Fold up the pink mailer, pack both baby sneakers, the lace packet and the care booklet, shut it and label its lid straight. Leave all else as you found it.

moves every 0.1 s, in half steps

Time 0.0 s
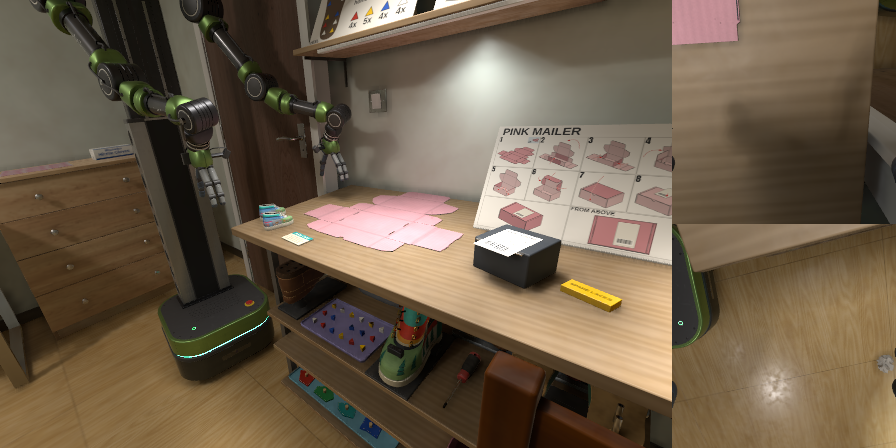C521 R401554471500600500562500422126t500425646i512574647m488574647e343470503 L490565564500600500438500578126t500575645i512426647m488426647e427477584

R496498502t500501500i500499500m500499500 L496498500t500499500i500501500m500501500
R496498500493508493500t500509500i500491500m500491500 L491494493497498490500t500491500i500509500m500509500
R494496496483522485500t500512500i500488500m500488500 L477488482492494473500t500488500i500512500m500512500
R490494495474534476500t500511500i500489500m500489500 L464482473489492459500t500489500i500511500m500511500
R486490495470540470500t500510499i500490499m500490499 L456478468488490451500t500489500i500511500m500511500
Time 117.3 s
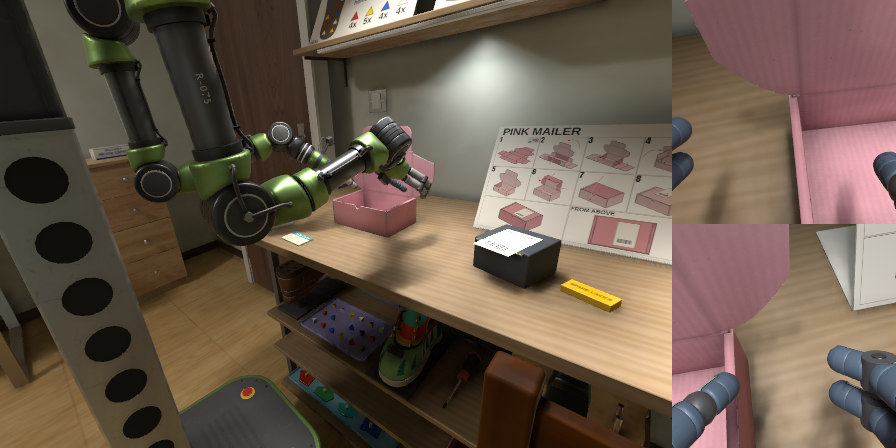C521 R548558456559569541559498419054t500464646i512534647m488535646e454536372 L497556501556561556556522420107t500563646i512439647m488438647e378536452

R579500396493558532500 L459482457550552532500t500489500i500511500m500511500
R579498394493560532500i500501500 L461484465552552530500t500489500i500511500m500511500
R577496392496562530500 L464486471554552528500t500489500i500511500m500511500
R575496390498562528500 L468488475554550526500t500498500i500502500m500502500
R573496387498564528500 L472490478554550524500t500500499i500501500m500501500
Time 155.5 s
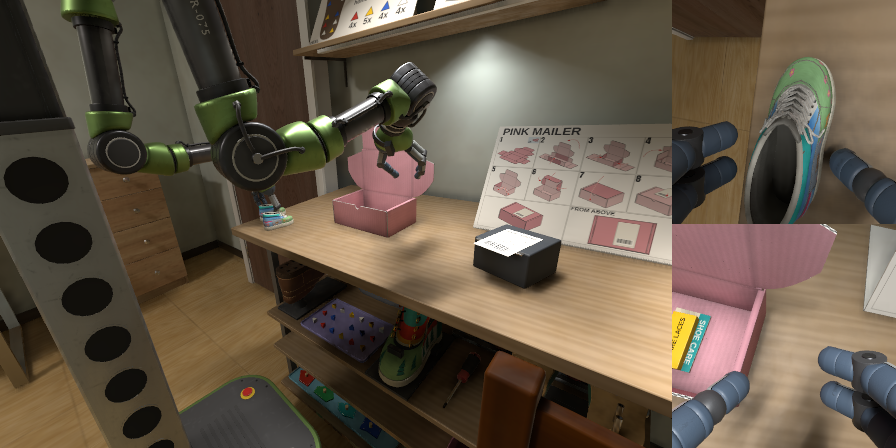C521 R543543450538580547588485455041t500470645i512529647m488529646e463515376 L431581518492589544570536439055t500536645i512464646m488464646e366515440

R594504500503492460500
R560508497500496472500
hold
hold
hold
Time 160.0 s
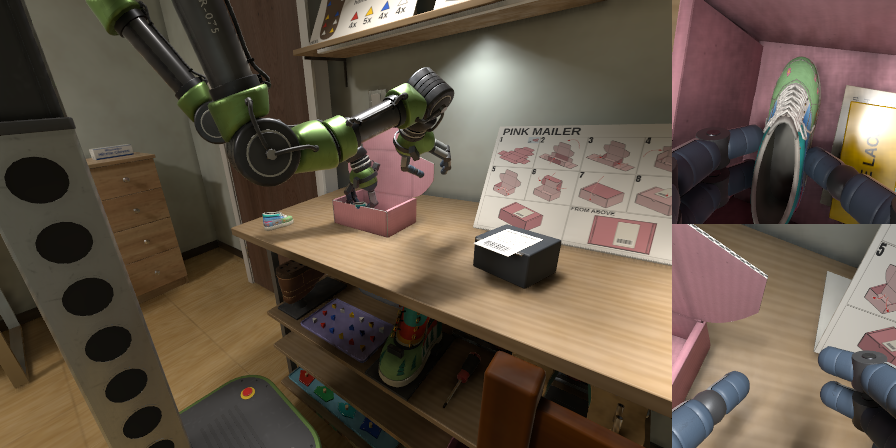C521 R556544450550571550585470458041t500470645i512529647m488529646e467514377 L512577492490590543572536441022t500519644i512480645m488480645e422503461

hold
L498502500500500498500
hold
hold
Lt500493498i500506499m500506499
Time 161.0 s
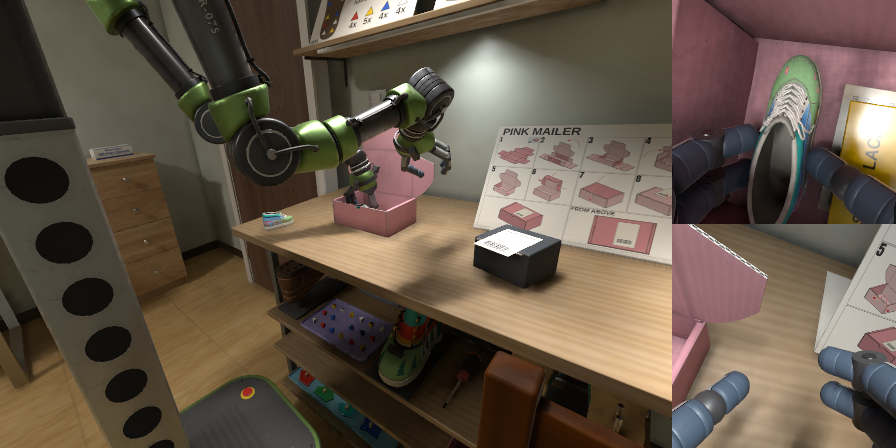C521 R556544450550571550585470458041t500470645i512529647m488529646e467514377 L512580492490590543573536441028t500522644i512476646m488476646e422504461

Lt500510501i500491500m500491500
Li500490500
Lt500507501i500493501
Li500498500m500498500
L498494500t500502500
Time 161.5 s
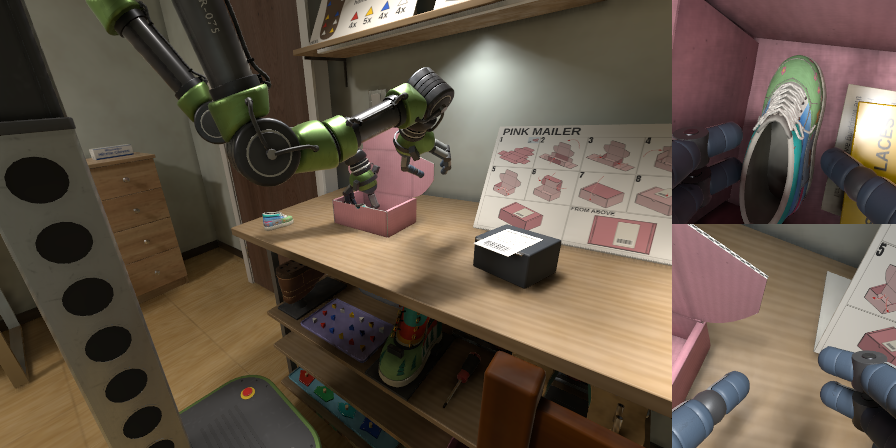C521 R556543450550571550585470458041t500470645i512529647m488529646e467514377 L512580492490590543573536441046t500531645i512467646m488468646e422504461

L498474498t500502500
L498448498i500501500
L500420496
L496402496500500502500
L476398498495504508500
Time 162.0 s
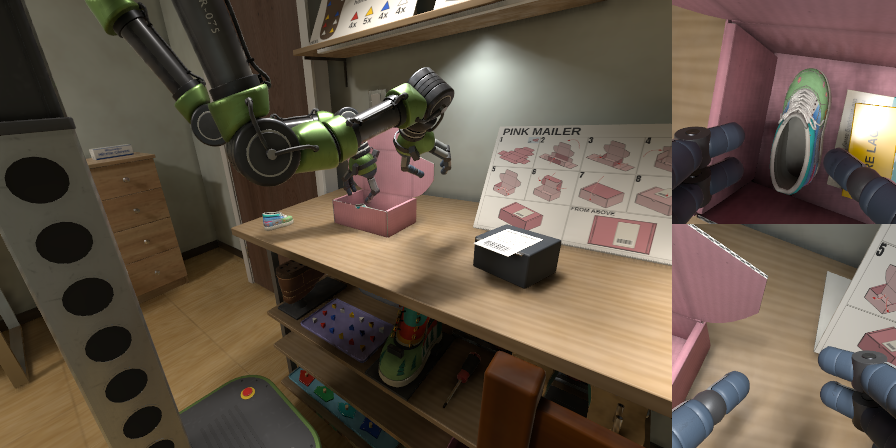C521 R556543450550571550585470458041t500470645i512529647m488529646e467514377 L512565491490590543572536441047t500533645i512468646m488468646e420505460

L448408502487508515500
L411446507476514522500
L383484511470518526500
L365512511464524523500
L361522509463526515500
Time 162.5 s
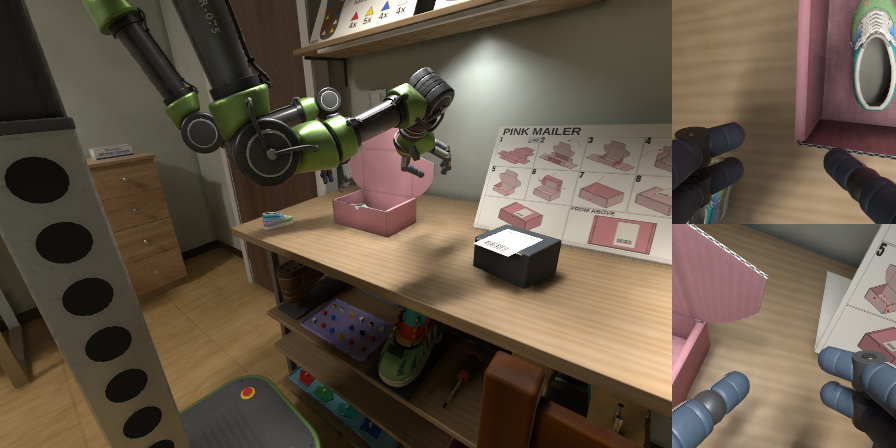C521 R556544450550571550585470458041t500470645i512529647m488529646e467514377 L490558493481595527558532425047t500533645i512468646m488468646e410509462

L357522503464528501500
L356518501467526485500
L353512504474520468500
L355506510483512457500
L354504514490504453500
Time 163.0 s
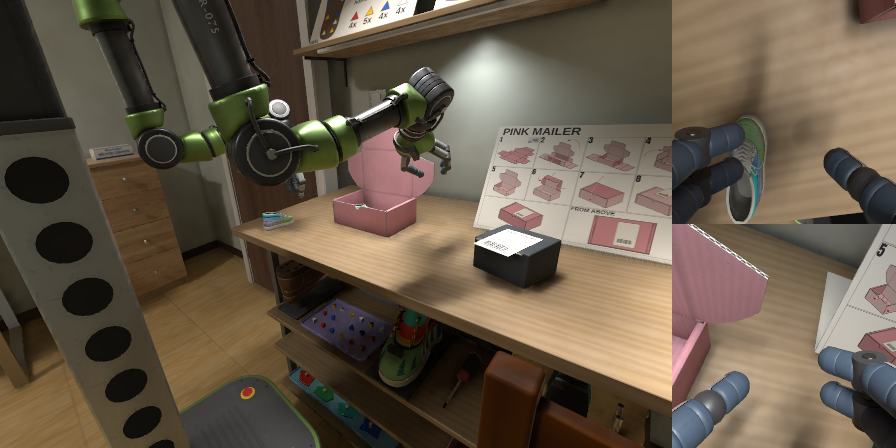C521 R556543450550571550585470458041t500470645i512529647m488529646e467514377 L459561494503600509548506412047t500533645i512468646m488468646e382516456

L358504515492500453500
L371504508493496457500
L392502497495496463500
L430500494498496478500
L466500495499498490500
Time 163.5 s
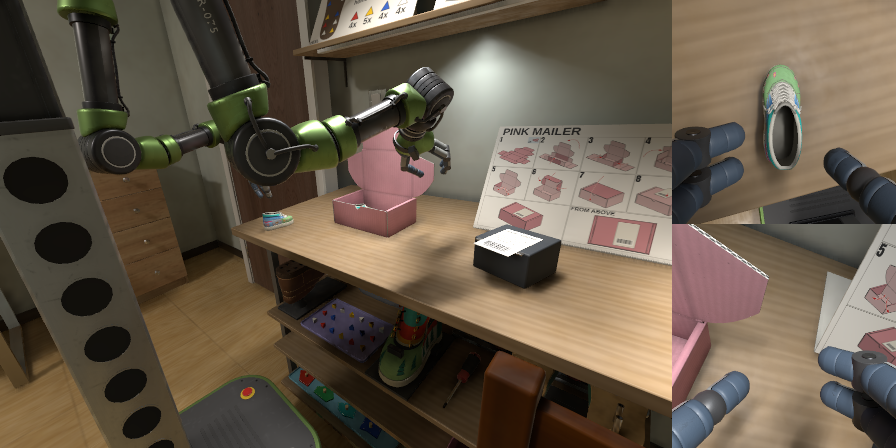C521 R556543450550571550585470458041t500470645i512529647m488529646e467514377 L436561494531595504549488413047t500533645i512468646m488468646e365514434

hold
hold
hold
hold
hold
hold
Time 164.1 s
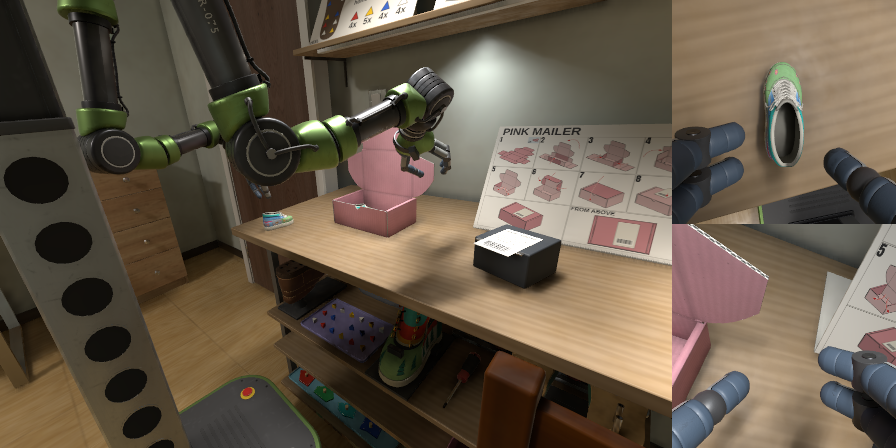C521 R556543450550571550585470458041t500470645i512529647m488529646e467514377 L435561494531595504549488413047t500533645i512468646m488468646e365513433

hold
L496500500
hold
hold
hold
L506520494500498500500t500504500i500496500m500496500
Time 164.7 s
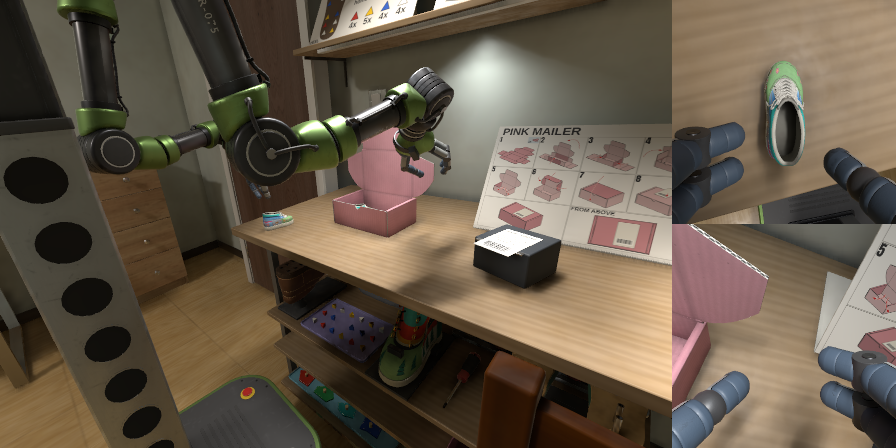C521 R556543450550571550585470458041t500470645i512529647m488529646e467514377 L435561494531595504549488414047t500533645i512468646m488468646e365513433

L513542493502494500500
L517558489502492498500
L517560491502492498500
L515558493
L510556497
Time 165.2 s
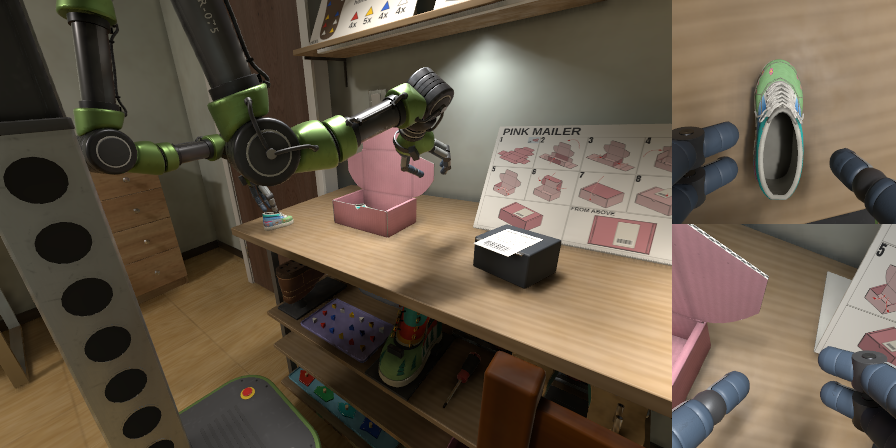C521 R556543450550571550585470458041t500470645i512529647m488529646e467514377 L439574493531595507553489416054t500536645i512465646m488465646e364513433

L508548499
L506540500
L502524500
hold
hold
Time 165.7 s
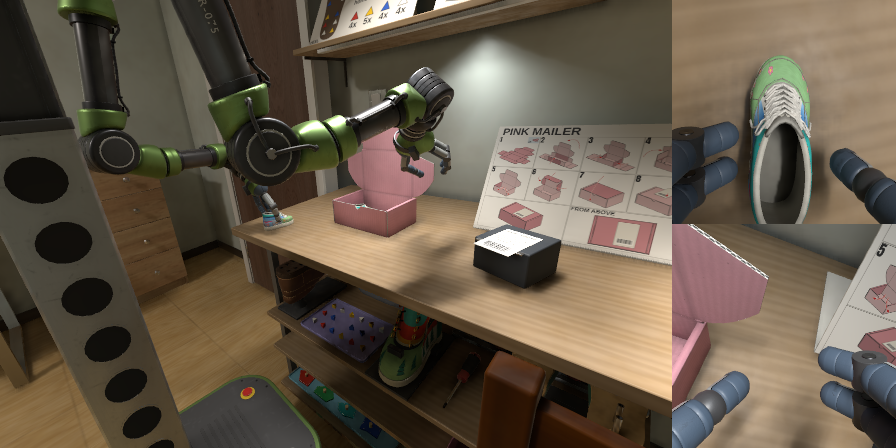C521 R556543450550571550585470458041t500470645i512529647m488529646e467514377 L440581493531595507553489416054t500537645i512465646m488465646e364514435

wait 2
Lt500496500i500504500m500503500
L498500500498500500500t500488500i500511500m500511500
Li500511500
L498498500t500488500i500511500m500511500
L500488500t500498499i500501500m500501500
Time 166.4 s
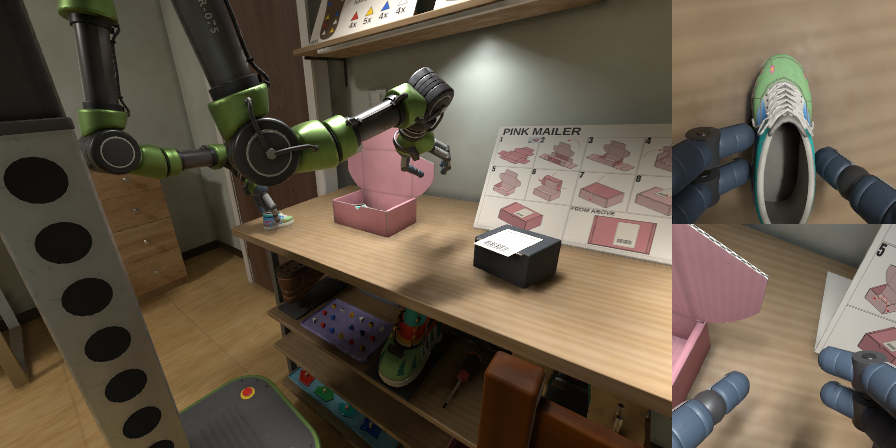C521 R556543450550571550585470458041t500470645i512529647m488529646e467514377 L440581493531595506553488416032t500525645i512475646m488475646e365514435

L498472500t500495498i500504499m500503499
L496440500t500491497i500507498m500506498
L492418497t500488497i500510498m500509498
L492432497t500490497m500509498
Li500509498m500509498
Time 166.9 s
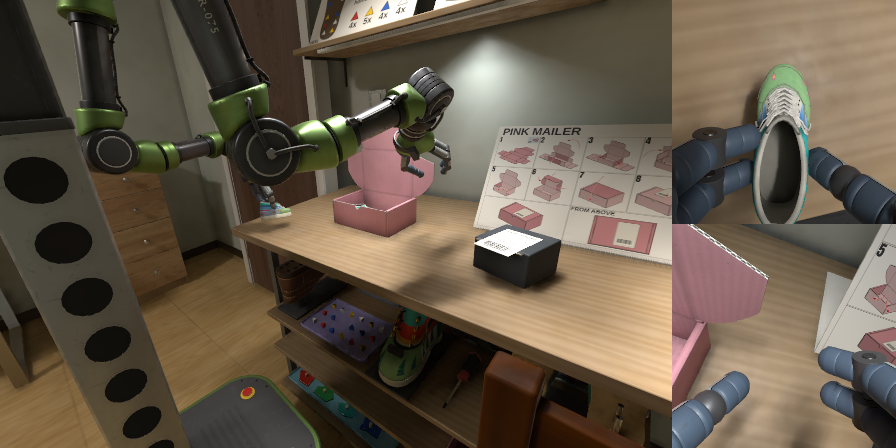C521 R556543450550571550585470458041t500470645i512529647m488529646e467514377 L439569493531595506553488416025t500520644i512478646m488477646e364513433

Lt500491497m500509498
Lt500490497m500509498
hold
L504494498500500502500
L531470492498504504500i500509498m500509498
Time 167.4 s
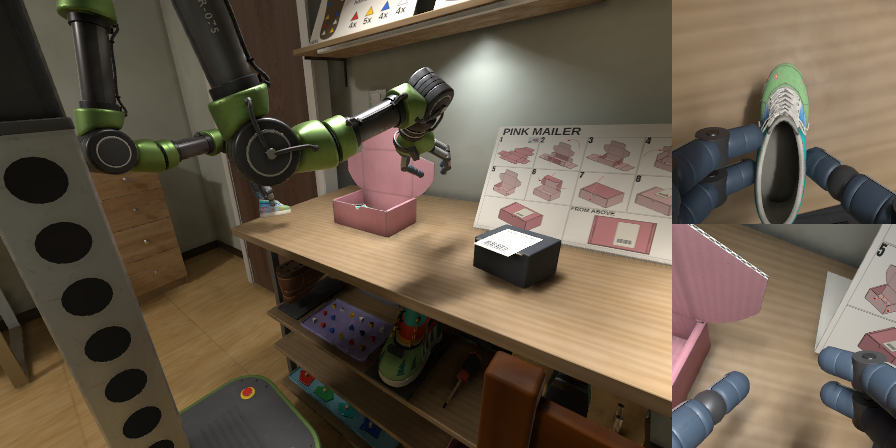C521 R556543450550571550585470458041t500470645i512529647m488529646e467514377 L439568493531595506553488416022t500519644i512479646m488478646e364513433

L562446483495508510500
L591442465491516517500
L607454444490520525500
L606460426491522535500
L599456412497520542500
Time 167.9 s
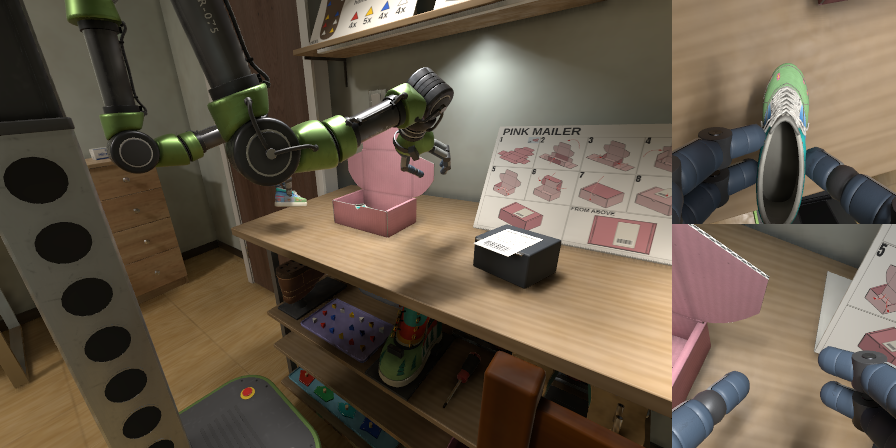C521 R556544450550571550585470458041t500470645i512529647m488529646e467514377 L458558484516599498545491411021t500519644i512481646m488480646e373516449

L601454412501514536500
L607458422504504526500
L617472441502496506500
L625486462497488490500
L630498480494484477500
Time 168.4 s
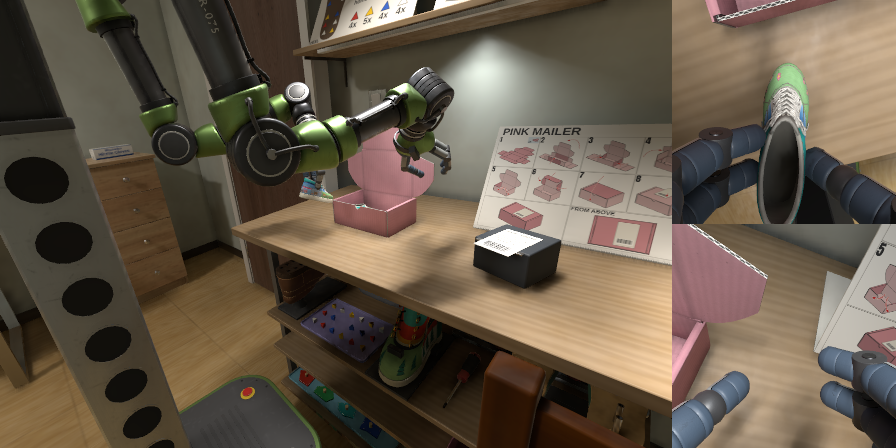C521 R556544450550571550585470458041t500470645i512529647m488529646e467514377 L482550469500600499543499410021t500519644i512481646m488480646e395514458

L631502494494480469500t500492498
L630506506495478465500
L629508516495476461500
L628516528495474459500t500493498i500506498m500507498
L621526538497472462500m500506498
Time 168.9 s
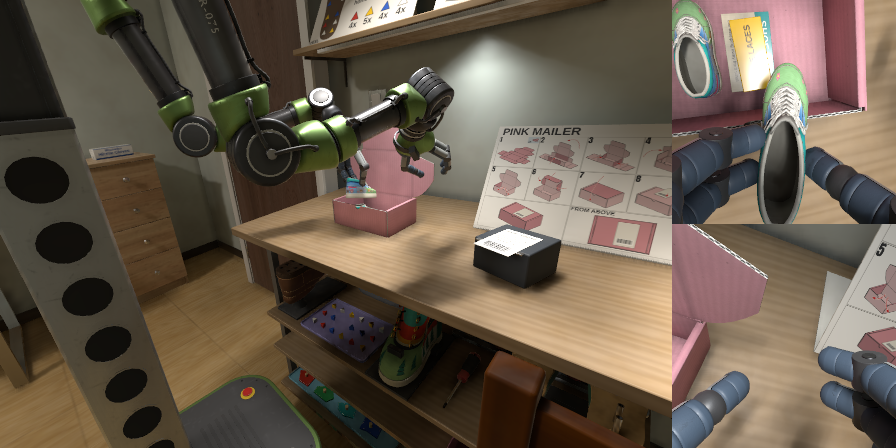C521 R556543450550571550585470458041t500470645i512529647m488529646e467514377 L510552469521598497554486417021t500519644i512481646m488480646e407510461

L597554538499476468500t500494498i500505498
L568578531500482476500t500495499m500505499
L535592519501488486500
L513588511
L500578506
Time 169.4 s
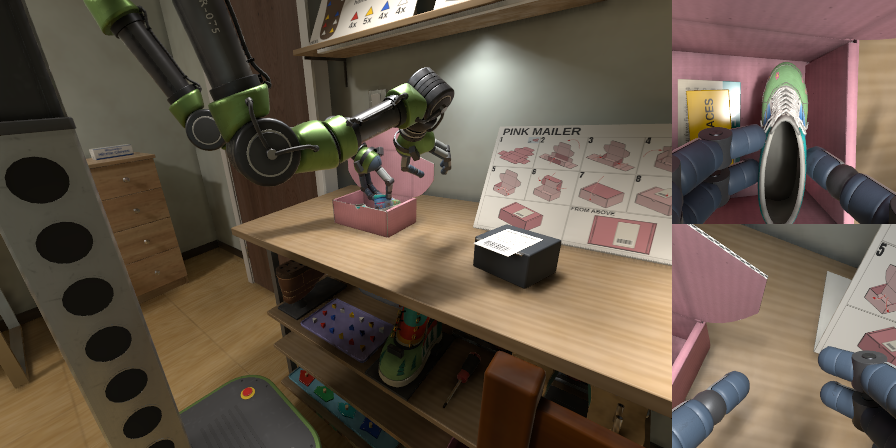C521 R556544450550571550585470458041t500470645i512529647m488529646e467514377 L528568475539592500562474426022t500519645i512481646m488480646e414507463

L498564504i500504499
L496552504t500495499
L496540502
L496524502i500504499m500504499
Lt500495499i500502500m500503499
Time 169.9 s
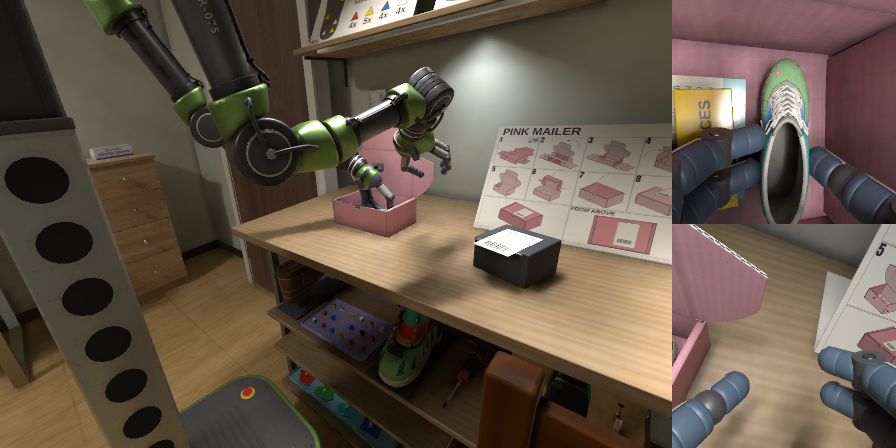C521 R556543450550571550585470458041t500470645i512529647m488529646e467514377 L529578476540592500562473426022t500521645i512481645m488481646e416506464

L494512500
Lm500502500
hold
L498498500500500500500
hold
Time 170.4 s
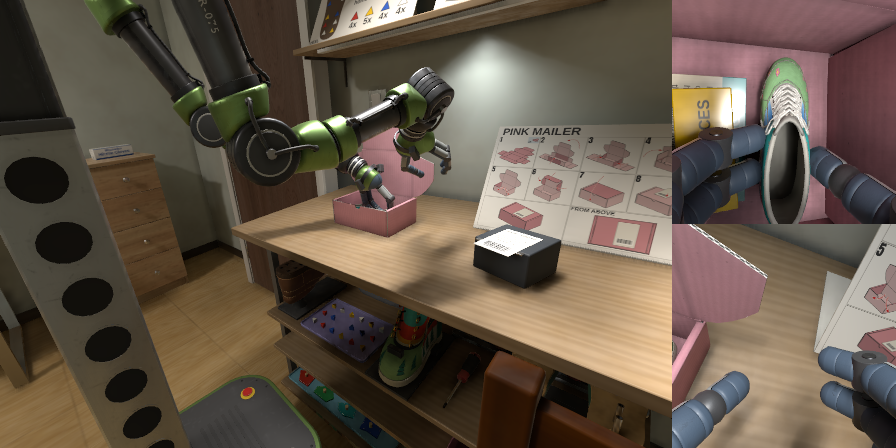C521 R556544450550571550585470458041t500470645i512529647m488529646e467514377 L529578475540592500562473426023t500521645i512481646m488480646e417506464

hold
hold
L498498500
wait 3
Rt500501500i500499500 Lt500494498
Rt500505500i500495500m500496500 Lt500497499i500501499m500501499
